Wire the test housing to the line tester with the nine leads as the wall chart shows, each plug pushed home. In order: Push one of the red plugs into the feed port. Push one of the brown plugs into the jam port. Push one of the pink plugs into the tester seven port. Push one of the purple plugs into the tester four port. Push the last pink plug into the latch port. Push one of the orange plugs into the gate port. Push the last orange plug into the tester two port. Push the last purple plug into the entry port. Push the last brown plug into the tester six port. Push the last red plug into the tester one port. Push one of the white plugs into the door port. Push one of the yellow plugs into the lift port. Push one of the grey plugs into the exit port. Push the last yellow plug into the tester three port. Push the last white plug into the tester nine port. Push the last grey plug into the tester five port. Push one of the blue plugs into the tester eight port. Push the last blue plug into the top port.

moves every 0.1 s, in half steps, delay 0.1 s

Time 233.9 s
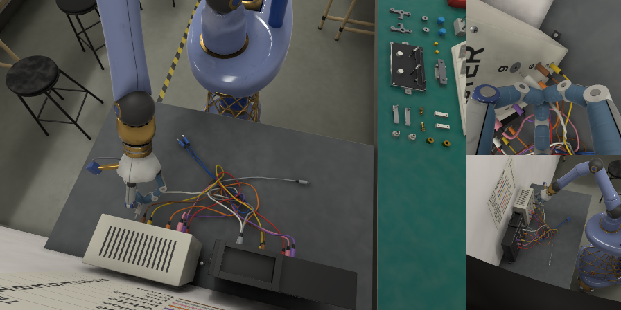C566 R447660289488582445517557581000t500493631i507503634m491503634e457555385

R500500493
R498500494
R497500492
R497498492
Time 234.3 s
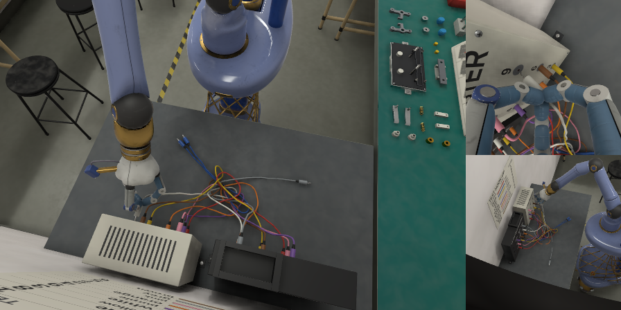C566 R446660288489583445517557581000t500493631i507503634m491503634e456556385

R499498491
R498498494
R499500496
hold
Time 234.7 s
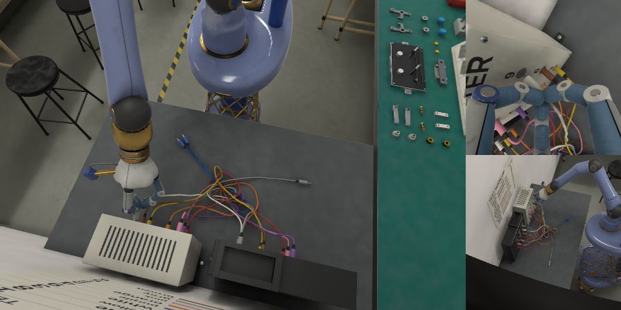C566 R446660286488583445517556581000t500493631i507503634m491503634e454557384

hold
hold
R496502495494500502500
R498502497488500504500
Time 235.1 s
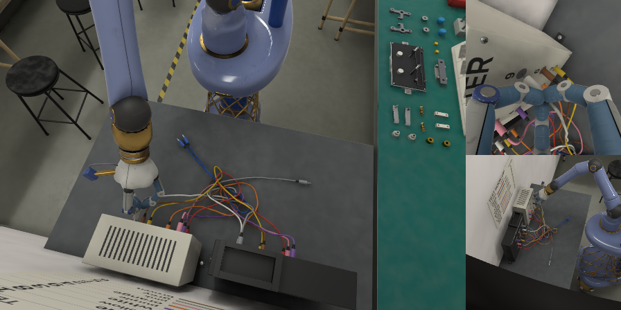C566 R446660286488582445517557581000t500493631i507503634m491503634e455557384

R508518504493500500500e577480466
R509520509494500499500e600486454
R500500503484502502500e622490453
R496490498475502506500
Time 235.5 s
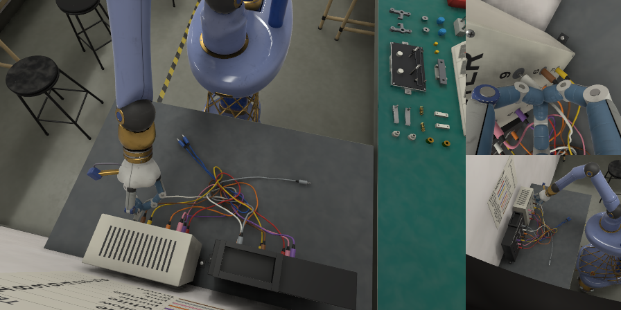C566 R447662286489578438517563576000t500492631i507502634m491501634e476553375

R494488492473502507500
R491494487483502507500t500512492i479489481m521492481
R493498483
R493498478
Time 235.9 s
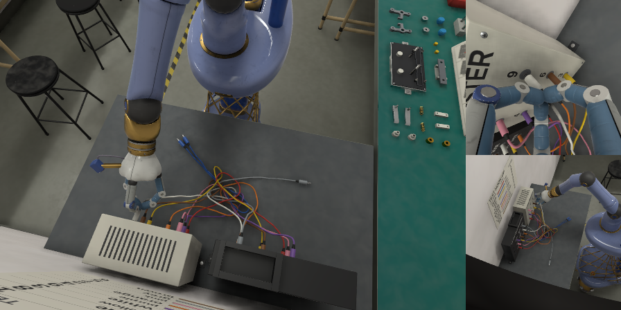C566 R446660286485567428514574566000t500493631i507504634m491502634e486554371

R495500476i478487480
hold
R497504485m521489480
hold
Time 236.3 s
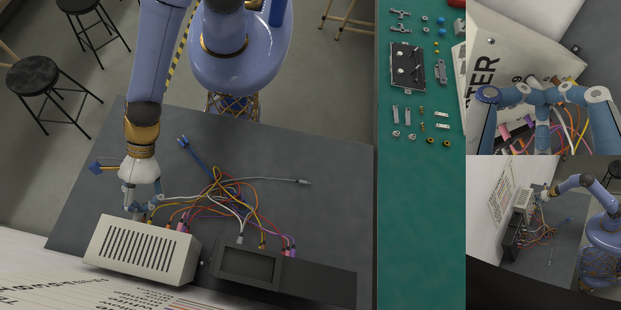C566 R445660284484567427514574566000t500495631i507505634m491504634e486555370

hold
R499502491t500509492i479487481m521490481
R498502494t500502496i488492488m512494488
R499502496t500490501i503501496m499502495
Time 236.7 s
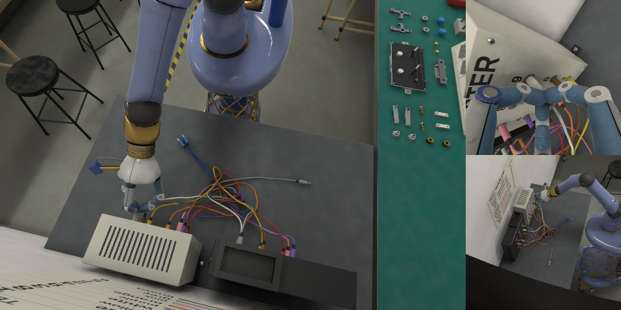C566 R445660284484567427514574565000t500494631i507505634m491504634e486555370

R499502498t500484502i512506499m491507498
R501498502i514508500m489509499
R501496509m490507501
R503490510i505503501m496503501
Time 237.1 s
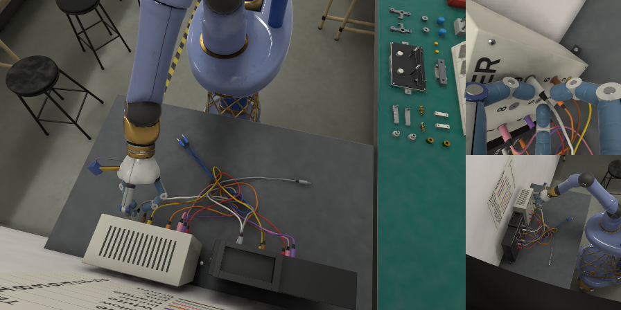C566 R445659284484567427514574565027t500479633i518511632m481511632e486554370

R503484515i501500501
R507474527
R513468538500498500500t500505500i498499500m502499500
R528472542502490499500t500506500i495497500m504497500
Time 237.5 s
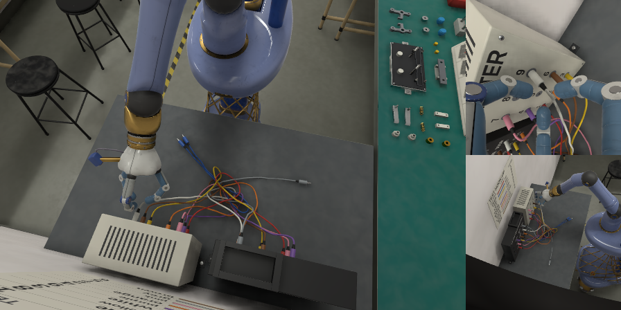C566 R446655289484567427514575565029t500478633i520511633m480512632e487551374

R547486540503482498500
R564500537506472498500t500503500i495497500m504497500
R579512534507464500500t500500499i498499498m502499499
R593524529507458500500t500505497i493496495m507496496
